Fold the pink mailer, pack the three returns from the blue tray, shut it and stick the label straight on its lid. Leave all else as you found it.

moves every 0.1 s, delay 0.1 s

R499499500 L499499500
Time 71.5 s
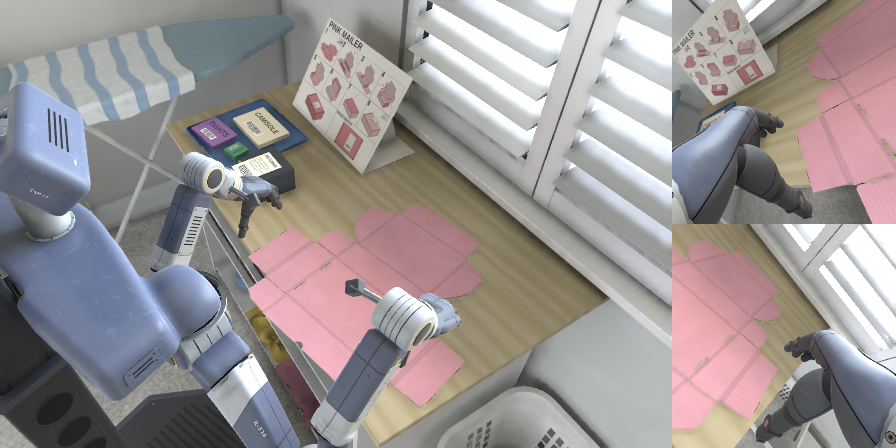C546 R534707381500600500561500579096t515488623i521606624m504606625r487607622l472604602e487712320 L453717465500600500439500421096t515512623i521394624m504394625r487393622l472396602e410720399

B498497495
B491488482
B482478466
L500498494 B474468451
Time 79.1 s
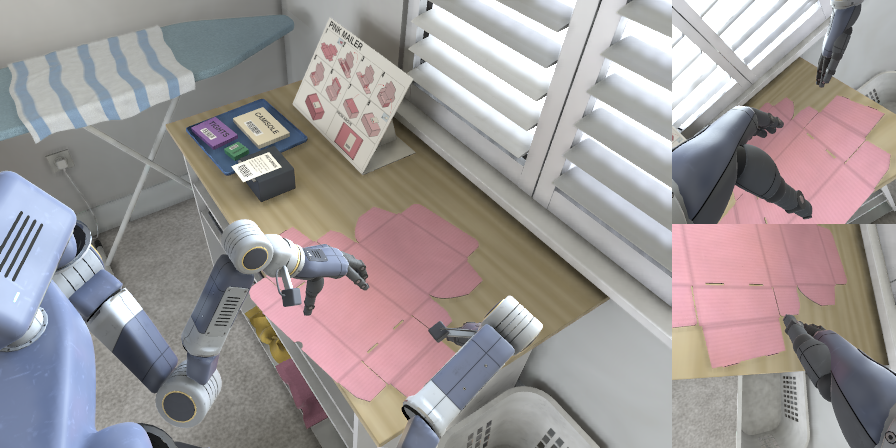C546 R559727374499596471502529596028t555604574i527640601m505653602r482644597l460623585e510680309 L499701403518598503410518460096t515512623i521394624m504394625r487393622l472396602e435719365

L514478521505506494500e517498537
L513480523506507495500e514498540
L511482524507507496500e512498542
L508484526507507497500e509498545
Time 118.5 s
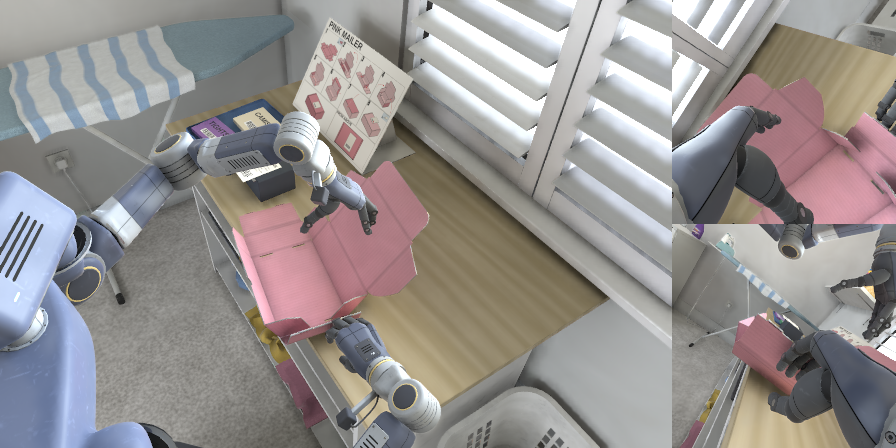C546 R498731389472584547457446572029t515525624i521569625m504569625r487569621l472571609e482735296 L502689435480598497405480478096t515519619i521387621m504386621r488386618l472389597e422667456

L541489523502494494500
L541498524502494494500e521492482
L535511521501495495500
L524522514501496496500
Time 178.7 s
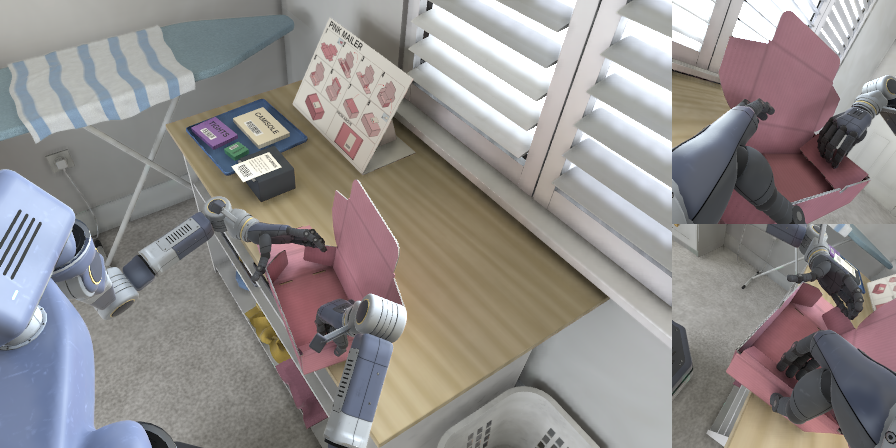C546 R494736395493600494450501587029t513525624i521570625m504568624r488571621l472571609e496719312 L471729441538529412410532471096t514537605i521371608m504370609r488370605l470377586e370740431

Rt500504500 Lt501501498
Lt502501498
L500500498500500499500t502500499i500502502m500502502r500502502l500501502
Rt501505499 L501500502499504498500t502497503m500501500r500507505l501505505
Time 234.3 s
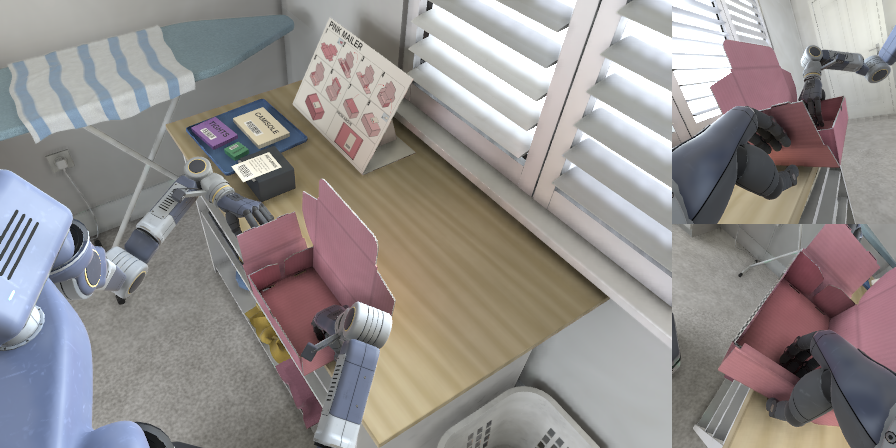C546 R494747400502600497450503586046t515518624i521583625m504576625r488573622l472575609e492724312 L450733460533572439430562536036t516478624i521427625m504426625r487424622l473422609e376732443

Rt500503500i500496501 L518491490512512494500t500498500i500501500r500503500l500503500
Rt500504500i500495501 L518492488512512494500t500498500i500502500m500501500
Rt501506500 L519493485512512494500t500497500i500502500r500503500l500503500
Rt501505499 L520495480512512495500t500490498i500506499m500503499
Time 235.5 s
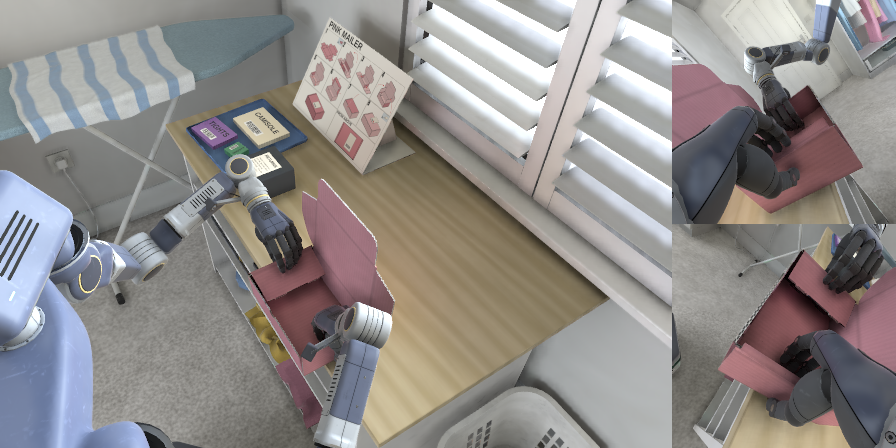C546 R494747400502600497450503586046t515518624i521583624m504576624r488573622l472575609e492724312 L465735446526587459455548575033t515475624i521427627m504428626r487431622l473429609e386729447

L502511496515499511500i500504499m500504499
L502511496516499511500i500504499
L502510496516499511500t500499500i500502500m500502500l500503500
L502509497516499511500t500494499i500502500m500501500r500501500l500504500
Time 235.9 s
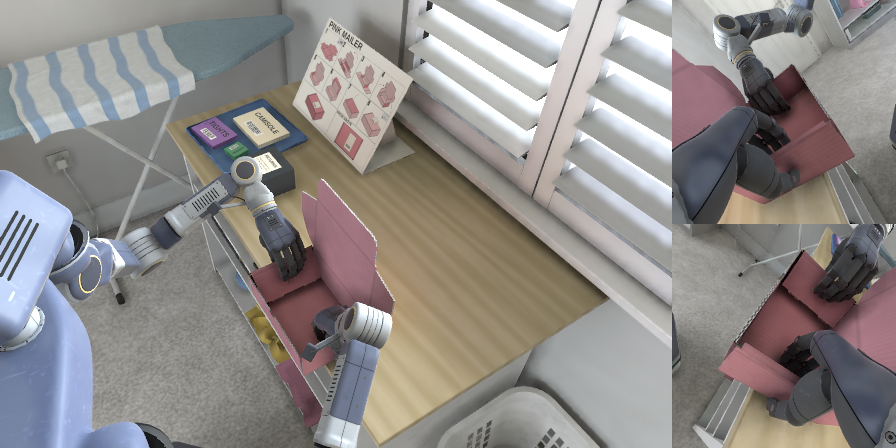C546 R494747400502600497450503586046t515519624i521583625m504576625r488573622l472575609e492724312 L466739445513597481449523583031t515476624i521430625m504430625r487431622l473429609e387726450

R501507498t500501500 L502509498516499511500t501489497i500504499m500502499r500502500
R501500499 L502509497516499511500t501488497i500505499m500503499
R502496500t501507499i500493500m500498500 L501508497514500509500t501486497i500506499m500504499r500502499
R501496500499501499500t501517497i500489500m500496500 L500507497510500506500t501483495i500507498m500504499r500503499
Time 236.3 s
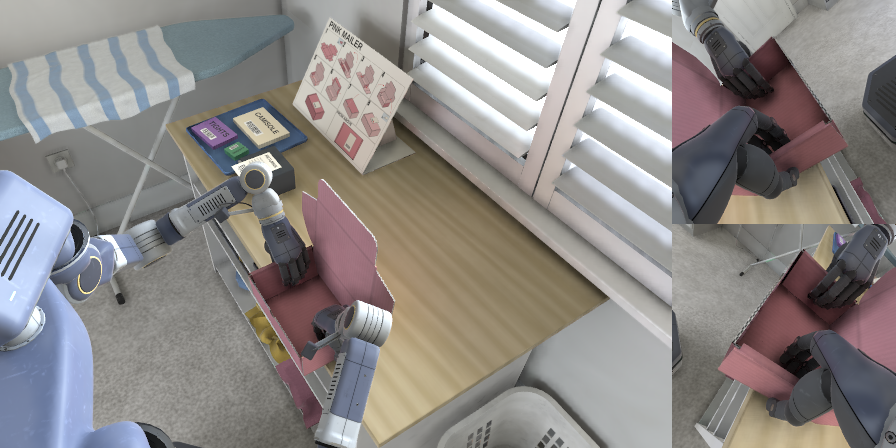C546 R494747400502600495450506586045t515518625i521581625m504576625r488573622l472575609e493723313 L466743445497600505447494585024t515472623i521433625m504432625r487432622l473432609e390722453

R499496499t503530492i500485498m500493499 L499506497505499503500t502474490i500512496m500506498r500504499
R499497499501500500500t504538485i499482496m500491497 L499507497499499500500t504466485i499515495m500507498
R498497501t503528491i499492498m500495499 L499507498496499499500t505460481i499516495m500508498r501504499
R496498502i500495499m500494500r500493500l500494500 L498507499495500498500t505459480i499517494m501508497r501504499
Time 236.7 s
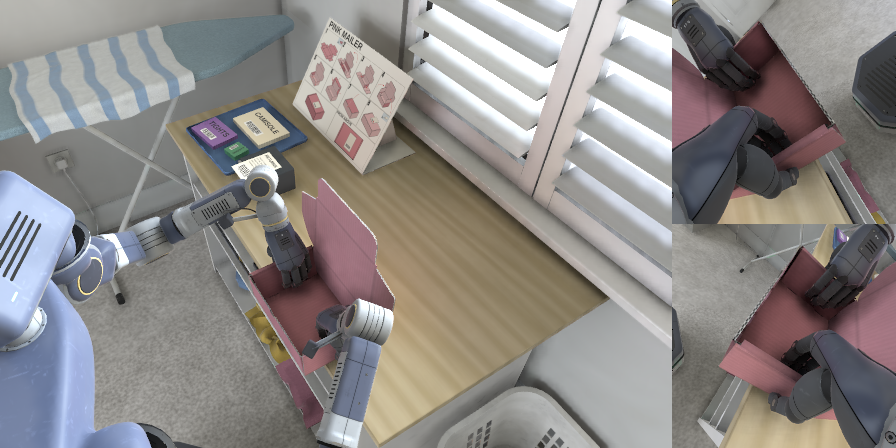C546 R496746398503600495451506587020t516529623i520562622m504567623r488573622l472575609e493723312 L466743444495599510447489584022t515472624i520436623m504434624r487436621l473432609e390722452

R495498503502499501500t502522493i500499501 L498508499494500497500
R496498502t502523492i500499500r500495500 L499508499494500497500
R496498501 L499507499494500498500r500503499
R496498501502500501500t503525491i500499499 L499506499494499498500
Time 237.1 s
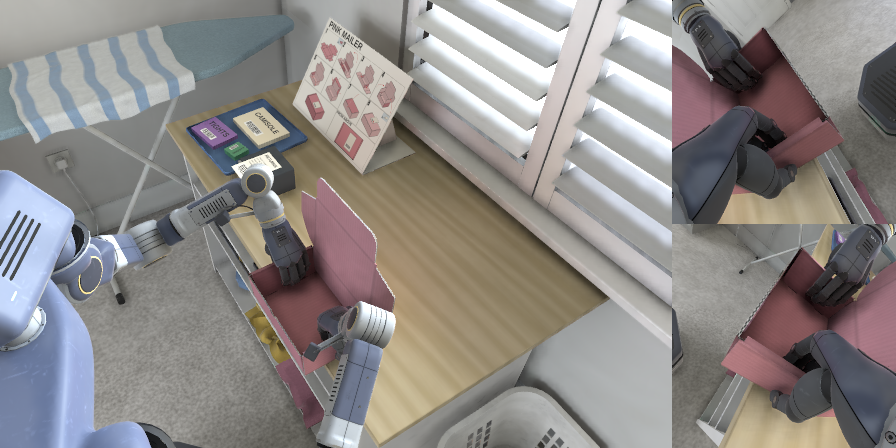C546 R496746398503600496450505587017t515530623i520560623m504563623r488567622l472569609e493724311 L465744446499600503447497585013t515466622i520439623m505438622r488438620l473432609e388724451

R497498500i500498500 L499505499494499497500t505467483m500504499r500502500
R497498500502499501500t505536483i500492497m500496498 L499504500494500497500t505470484e495503498
R496498500502499501500t504528488i500497499m500498499 L500502499495500498500t505473486
R496498500t505532484i500496498m500497499 Lr500498501
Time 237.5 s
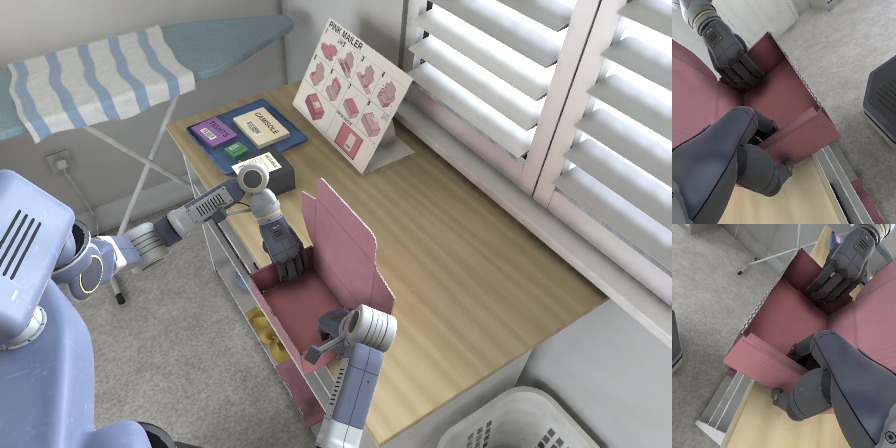C546 R496746397502600497450503587007t515536622i520556621m504560622r488567622l472569609e492725310 L464744447503600496447505585004t515460619i520442622m505440622r488440620l473432609e386725451

R496498500502499501500t505530484i500495498m500498499 L501503496499500499500
R496498499t505534482i500488496m500492498r500498500l500497500 Lr500498501
R497499499502500501500i500486495r500494500l500493500
R497499498i499485494m501492498r500493500l500493500
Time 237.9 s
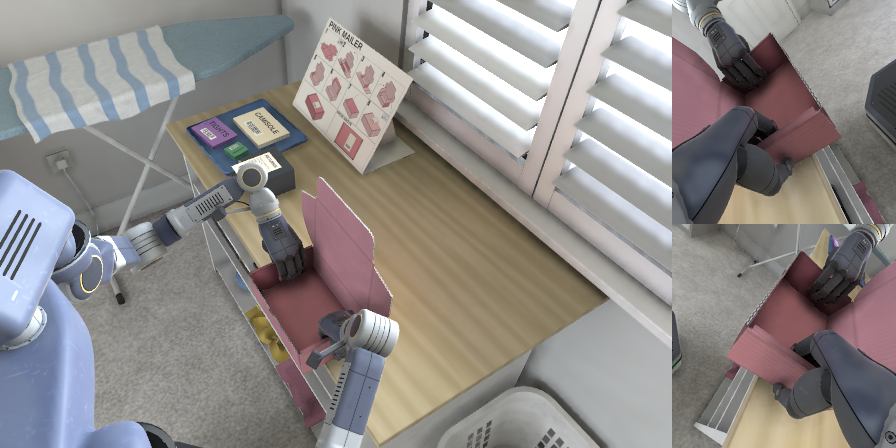C546 R496745396501600499450502587004t516539621i521558622m504558622r488565622l472568609e491726308 L464744448504600495447506585004t515459619i520441622m505440622r488437621l473432609e386725451

R498499498t505534481i499484493m501491497l500495500 Lr500499500
Lt505471485i500518494m500509498r500505498l500506500
Ri499483493 Lm500509497
Li500518493m500509497
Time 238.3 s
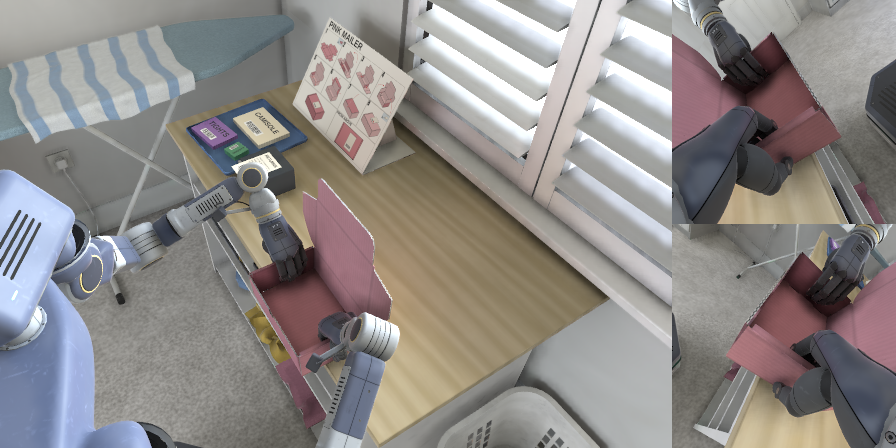C546 R496745395501600500450501587003t516539622i522558622m504558623r487560622l472561609e491726308 L465744447504600495447506585003t515459620i520441623m505440623r488438621l473436609e386725451

Lt506470484r500503499
R498499501 L500503498497500499500t506469483
L499504499492499496500
L499504500489499493500
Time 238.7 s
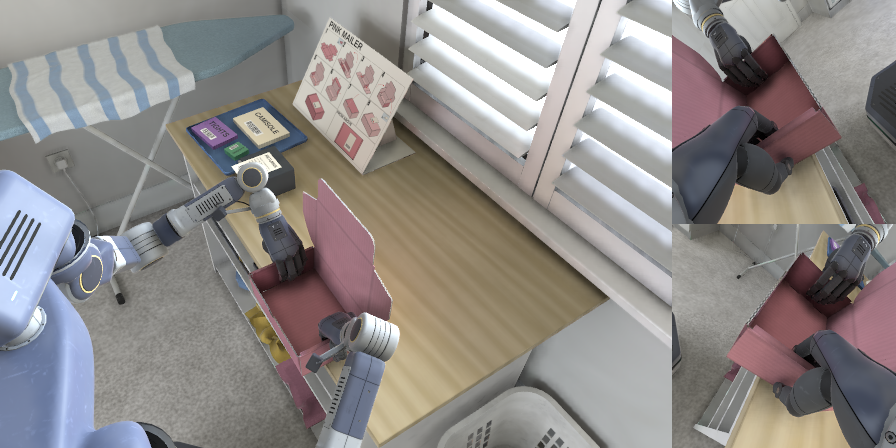C546 R496745395501600499450501587003t515539622i519557623m504558623r487560622l472561609e491726308 L465744447505600492448510585003t515459620i519441624m504440623r488439621l473438609e386726450

L499504500488499493500
L499504499494499497500
L501503497505499503500i501519491m500509495l500503499
L502502495512499508500
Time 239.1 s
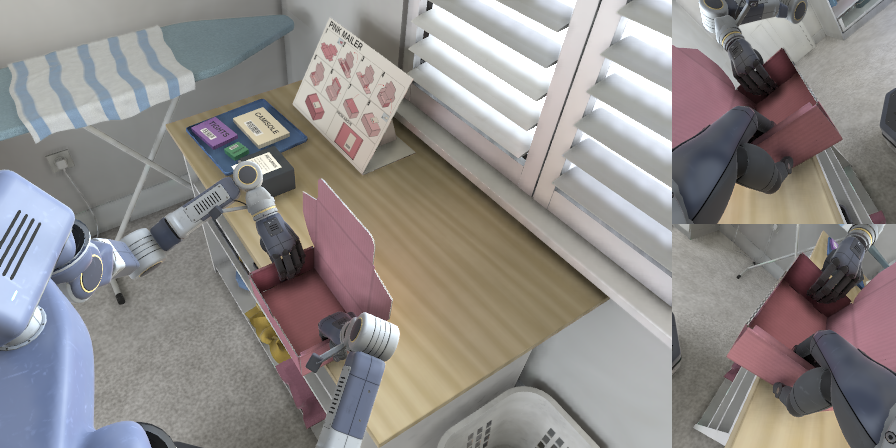C546 R496745395501600500450501587003t515539622i519557623m504558623r487560622l472561609e491726308 L464744447512598482449522583003t515458620i520441624m504440624r488438621l473436609e385727449

L502503494514499510500
Rt505533481 L501503495511499508500
L500503496505499504500
hold
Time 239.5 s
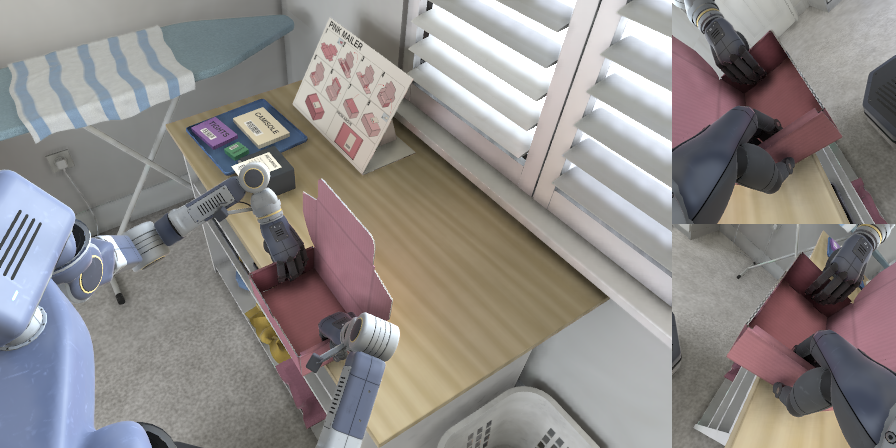C546 R496745395501600500450501587003t515539622i519557623m504558623r487560622l472561609e491726308 L465744447501600500447500585003t516460621i525442624m504441623r488439621l473439608e388724451

Lr500501500
hold
L498504498497500499500
L498504499491500495500
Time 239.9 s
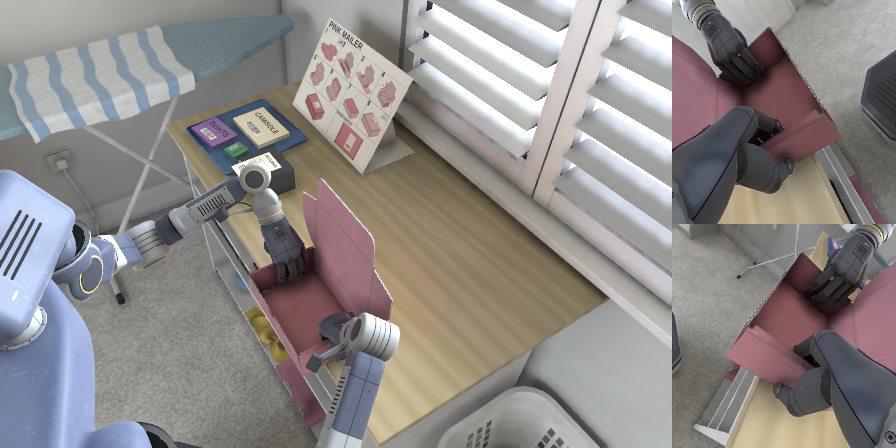C546 R496745395501600500450501587003t515539622i519557623m504558623r487560622l472561609e491726308 L465744447502600499447502585003t516460621i525442623m504441623r488439621l473439608e387724451

L497504500486500492500e492508493
L497504500485500491500
L497504500485500491500i495519490m501509496r500502500l501502500
L498504500485500492500
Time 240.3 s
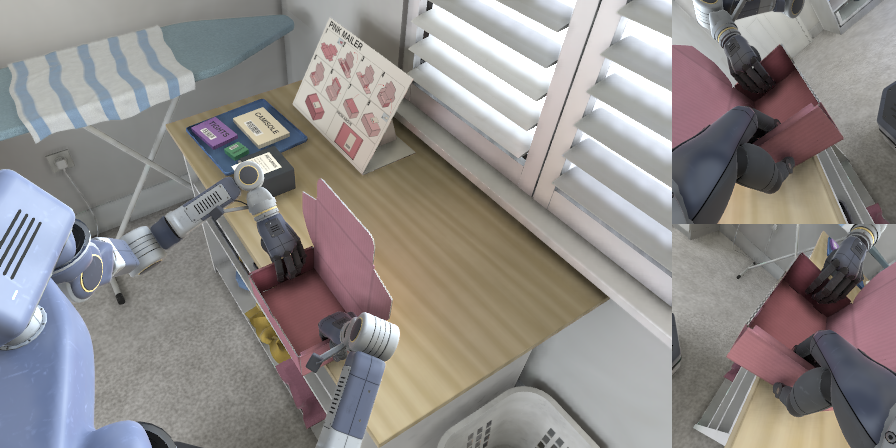C546 R496745395501600500450501587003t515539622i519557623m504558623r487560622l472561609e491726308 L465744447514597479450526582003t516459620i524442624m504440623r488438621l473436609e385728448

Rt504533482i501483492m500491496
L500503497503499502500t505470483r501504499
L501502495510498507500
L502502495512498509500
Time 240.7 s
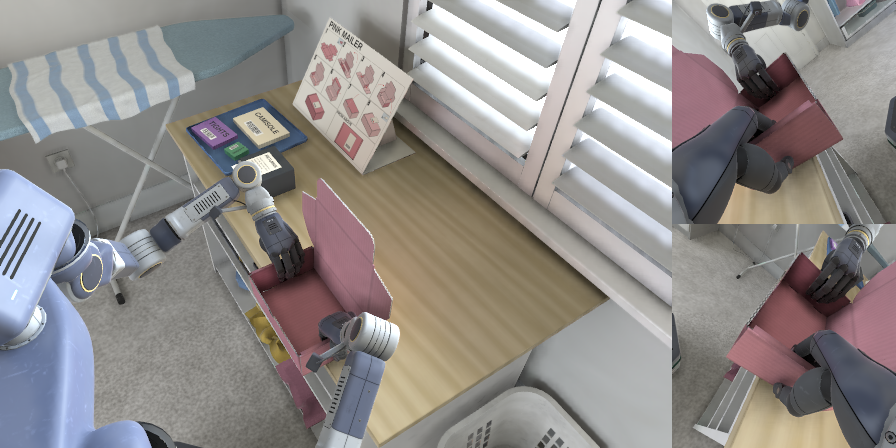C546 R496745395501600500450501587003t515539622i520557623m503558623r487560622l472561609e491726308 L464744447513597480449523583003t515458620i521441624m505440623r488439622l472436609e385727449

L502503495513499509500
L502503495514499509500
L501503496510498507500
L501503497504499504500
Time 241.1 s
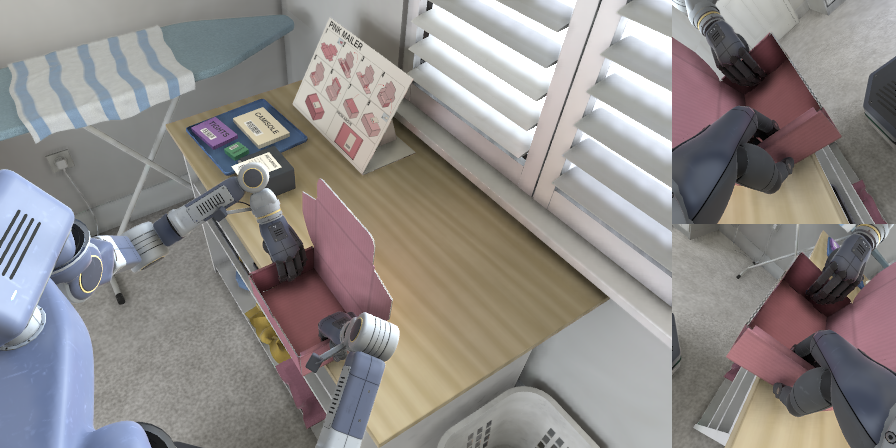C546 R496745395501600500450501587003t515539622i520557623m503558623r487560622l472561609e491726308 L465744447501600499447501585003t515460621i521442623m505441623r488440621l473439609e387724451

L500503498501499501500
hold
Lt506468481i499518491r500502500l499501500
R498497500t503527487i500486494m501492496 L500501499t505473486i499515493m500507497r500501500l499500500
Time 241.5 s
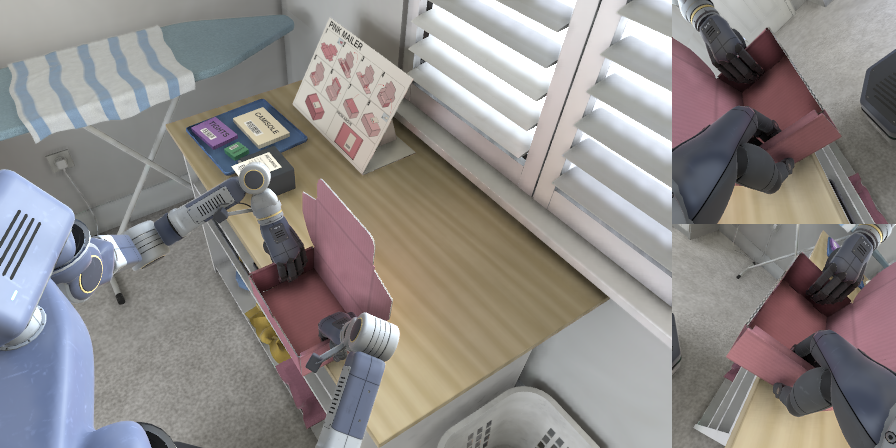C546 R496745395501600500450501587003t515539622i520557623m503558623r487560622l472561609e491726308 L465744447501600501447500585003t515460621i521442623m505441623r488440622l473440609e387724451

R499495500t502523490i500488495m501493497 L500497499t504477489i499513494m500506497
R503494500t502520492i500490496m501494497 L504494500500500500500t503480491i498512495m500505497l501500500
R509494499t501518493i500491497m501495498 L510494502t503482492i499510496m500505498r500501500l500501500
R519495501t501516494i500492497 L519495506t503484493i499509496m500504498e515486509
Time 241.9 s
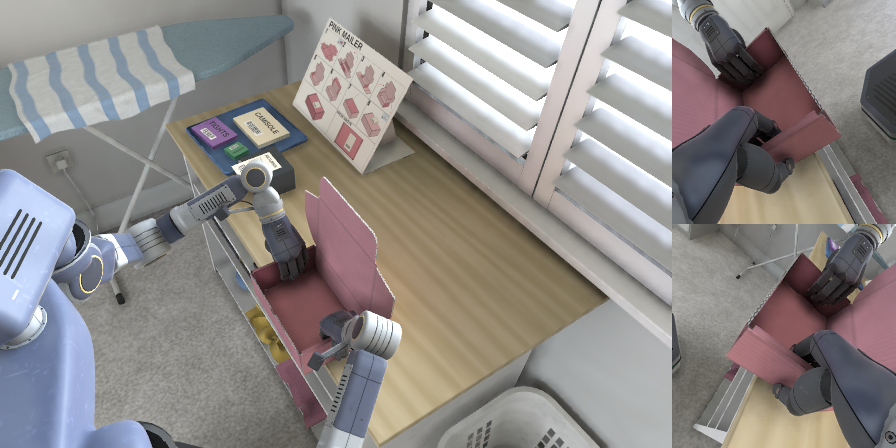C546 R498743395500600500450500587004t515539623i521558623m504558624r487559622l472561609e492725308 L467742447501600501448500585004t515460621i520441623m504440623r488439622l473439609e390722453

R531498507t500514495i499492497m500495498 L530497509t503485494i500508497
R538499511t500513495r500499500 L536499512t503486495l501500500
R540499513t500515495i499490496m500493497r500497500l500497500 L539499512t503485495i500510497m500506498l500501500
R529499511t500514495 L530499509
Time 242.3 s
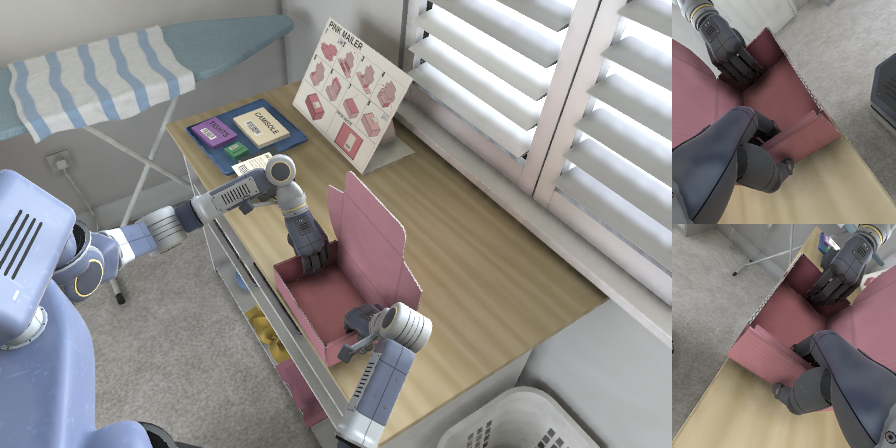C546 R513743400500600499450500587005t515538623i521558623m504558624r487559622l472560609e497717314 L483741452500600500448500585005t515460622i520441624m504440623r488439622l473439609e403714455

R512499505r500496498 L513499503r500501500l500501500
R501498500
Rt500516494i500491497r500497499
Rr501499500 Lr500501500
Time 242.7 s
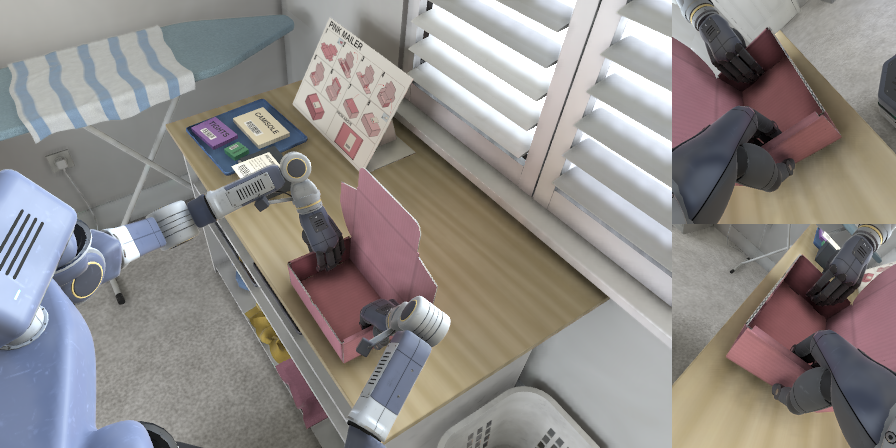C546 R517743401500600500450500587004t515538624i521557623m504557624r487558622l472558609e498715316 L486741453500600501448500585005t515461622i520441624m504440623r488439622l473439609e406712455

hold
Rr500498499
R499500499 L499500499
R499500498
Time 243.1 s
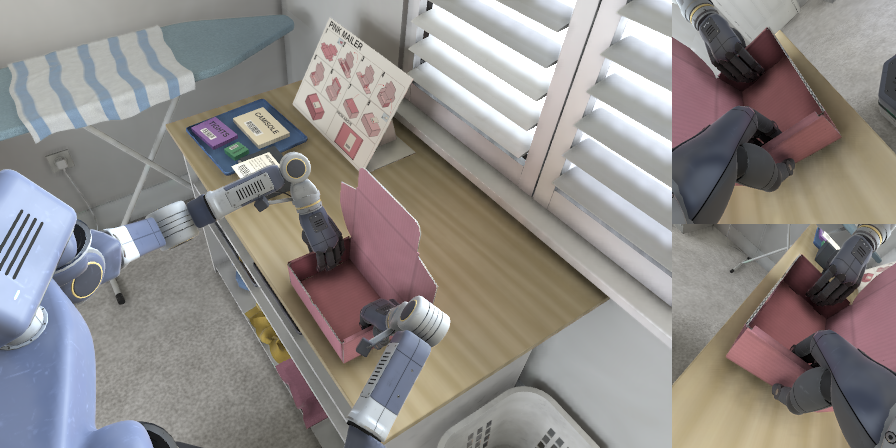C546 R517743401500600500450500587004t515538624i521557623m504557624r487558622l472558609e498715316 L486742453501600501448500585005t515461622i520441624m504440623r488439623l473439609e405712455

hold
R500500499
hold
hold
B503507500
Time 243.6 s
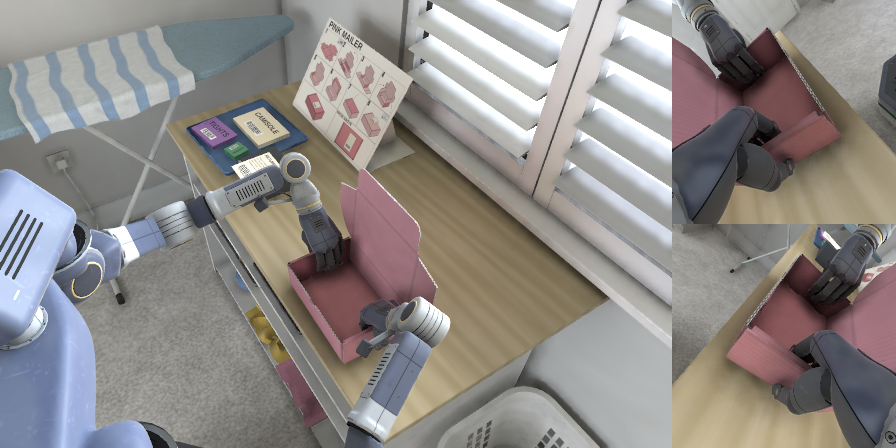C546 R517743401500600500450500587004t515538624i521557623m504557624r487558622l472558609e498715316 L486742453501600501448500585005t515460622i520441624m504440623r488439623l473439609e405712455

Rr501499500 B509518500
B516530499
L498502505 B521540499
B525547499
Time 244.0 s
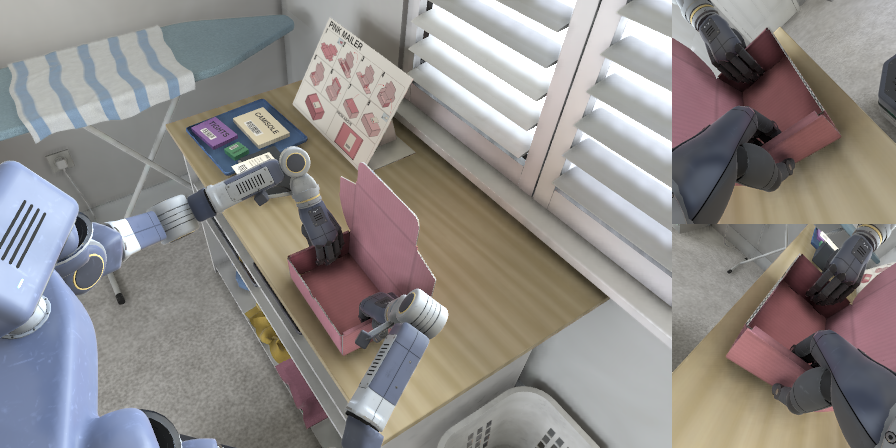C546 R516743411500600500450500587004t515538624i521557623m504557624r488558622l472558610e497715330 L486741463500600501448499585005t515460622i520441624m504440623r488439623l473439609e405712469

B527551499
B527553499
B526551499
Lt503484493m501506497r500502500 B524545499
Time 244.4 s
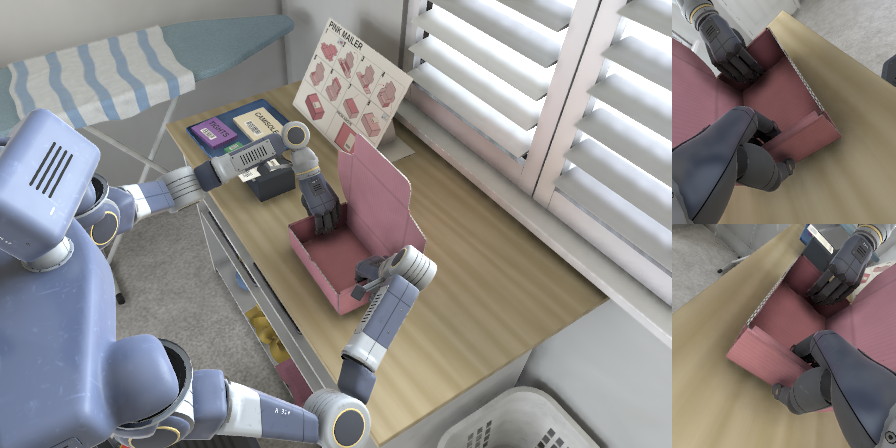C546 R515743437500600500451500587004t515538624i521557623m504558624r488558622l472558610e495715355 L484742489501600501448500585005t515460622i520441624m504440623r488439623l473439609e403712495

B520537499
B514528499
L500498496501500500500 B508516500
Ri499490496m500493497
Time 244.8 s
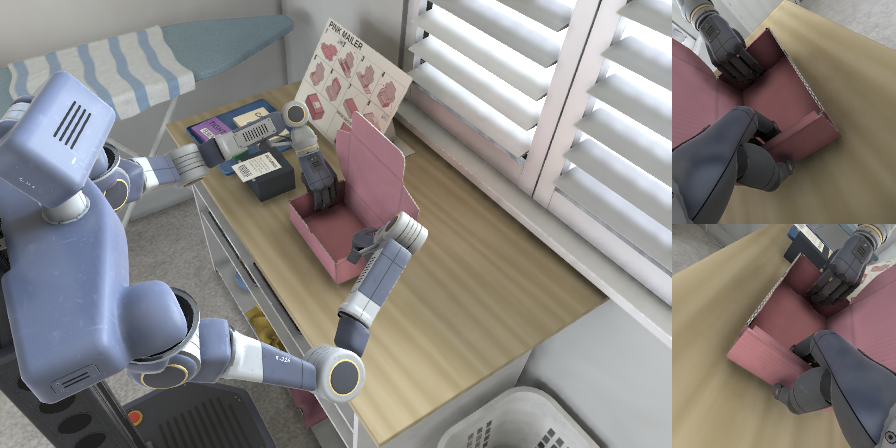C546 R514743454500600499451501587004t515538624i521557623m504558624r488558622l472558610e494715369 L483742506501600500448500586005t515460622i520441624m505440623r488439623l473439609e402712509

hold
L500498498
hold
hold
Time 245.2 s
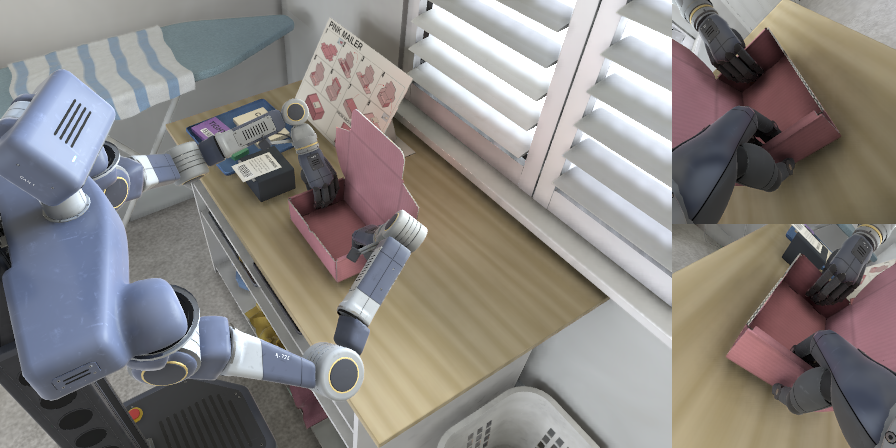C546 R514743453500600500451500587004t515538624i520557623m504557624r488558622l472558610e494715369 L483741505501600501448499586005t515460622i520441624m505440623r488439623l473439609e403712509

hold
hold
hold
hold
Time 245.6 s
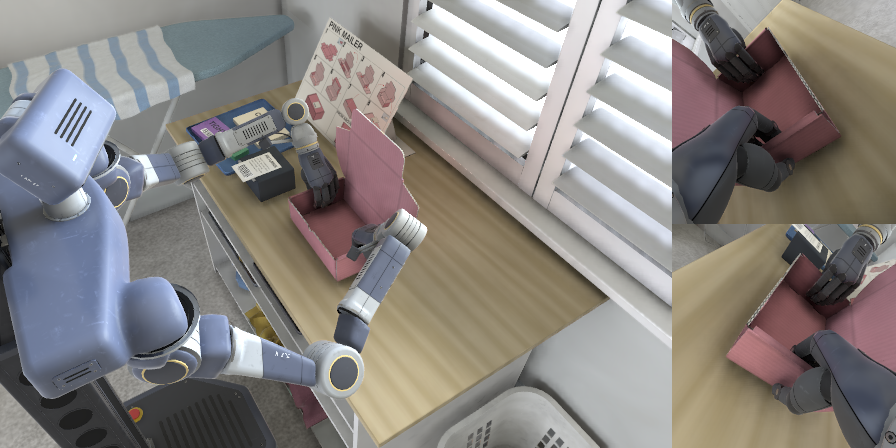C546 R514743454500600500451500587004t515538624i520557623m504557624r488558622l472558610e494715369 L483742506501600501448500586005t515460622i520441624m505440623r488439623l473439609e403712509

Rt501516494i500489495m501492496r500499500
R499501499t501515495i500490496 L499501499
R499505499t501514495i500491496m501493496 L499505499t503485494i500508497m500506498r500503499l500499500
R499507499t500509497i500495498m500496498r499500500 L499506499t503486494
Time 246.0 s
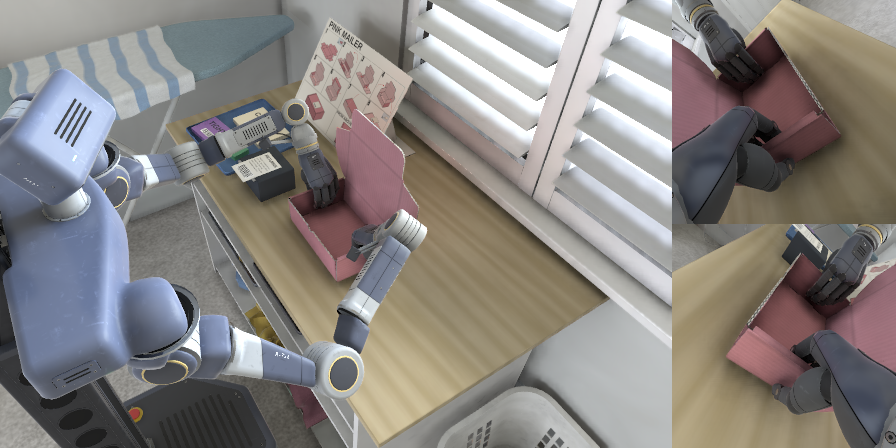C546 R514744454500600500451500587004t515538624i521557623m504557624r488558622l472558610e494716369 L483743506501600501448500586005t515460622i520441624m505440623r488439623l473439609e402713509

Rt500502500i500499500m500499500r500501500 L499504500t502487495i500507498m500505499r500502500l500501500
Rt500499500i500501500m500501500l500501500 L499501500m500505498l500501500
Rt500498500i500502500m500503500r501503500l500503500
Rt500497500i500503500m500504500r500504500l500505500 Lr500501499l499501500
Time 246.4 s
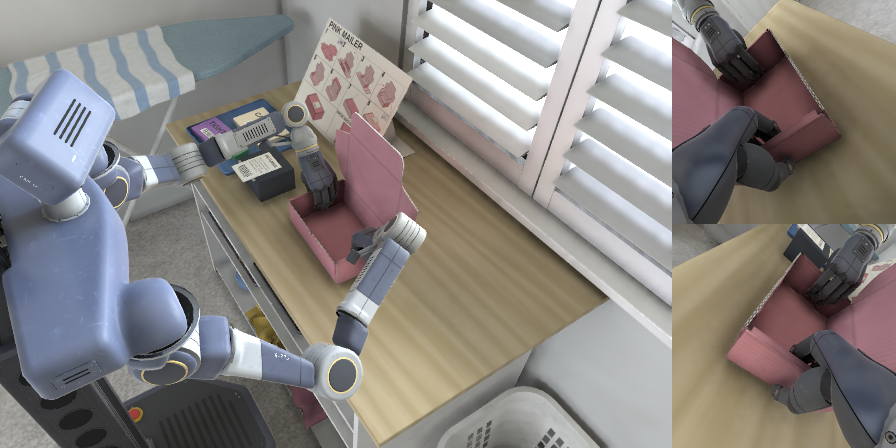C546 R514745454501600500451500587009t515536624i521559624m504559624r488560622l472560610e493716369 L483743506501600501448500586005t515460622i521441624m505440624r488439624l473439609e402713509

Rt500492499i500507500m500506500r500508500l500508500
Rt500493500i500509501m500505501r500507499l500508500
Rt500494500i500506501m500504501l500506500
Ri500501502
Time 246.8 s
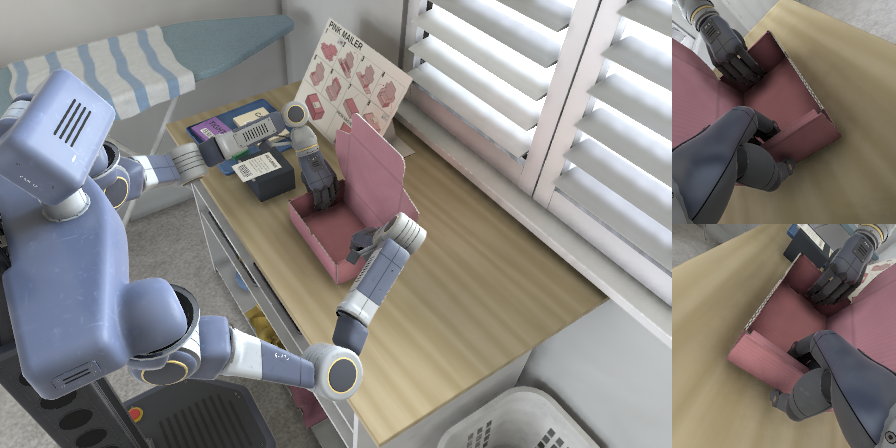C546 R513745454500600500451500587023t515528624i521568624m504566625r488568622l472569610e493716369 L483743506501600501448500586005t515460622i521441624m505440624r488439623l472439609e402713509

Ri500499501
Rm500501500
hold
R500491500
R499470499 Lr500502499l501501500
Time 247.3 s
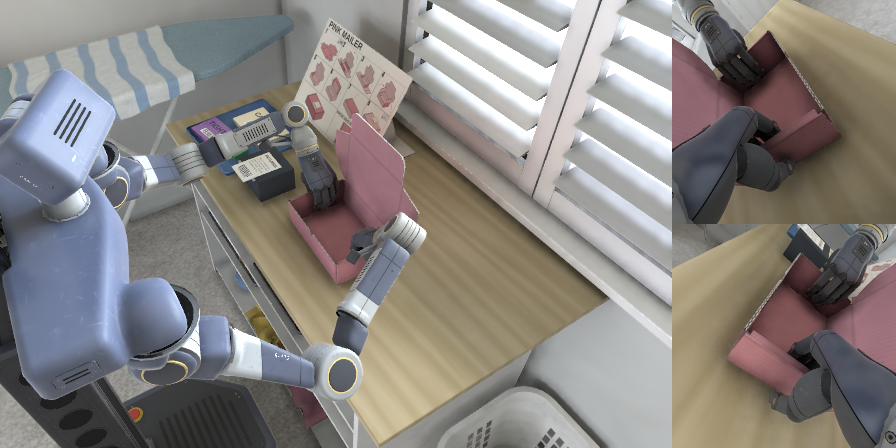C546 R513745454500600500451500587025t515527624i521567625m504567625r488568622l472570610e494716369 L483743506501600501448500586005t515460622i521441624m505440624r488439623l472439609e402713509

R497455499500501500500t500492500i500507500m500507500r500507500l500507500
R496456498500504500500t500486500i500514500m500514500r500513500l500514500
R492467499501508500500
R487480501501513500500
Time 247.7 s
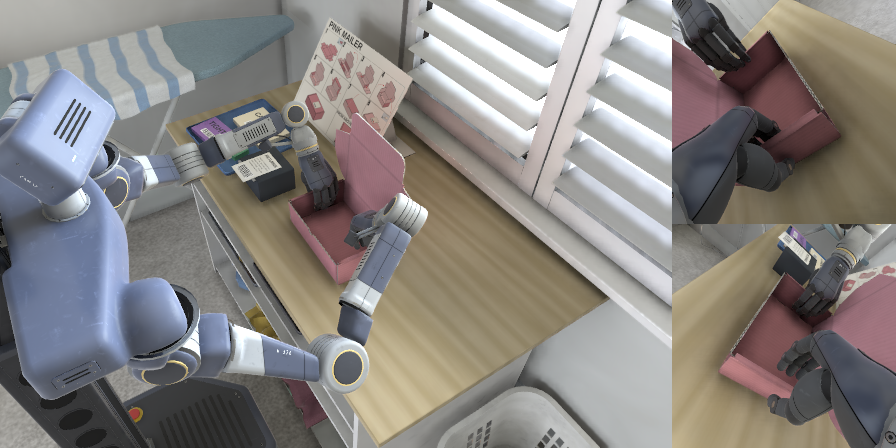C546 R512728453501600500455500589045t515517624i521577626m504577625r488578622l472580610e497710370 L483743506501600501448500586005t515460622i521441624m505440624r487439623l473439610e402713509

R481489504501517500500e498506493
R476492507502518500500
R473493509502518500500
R471495511501518500500
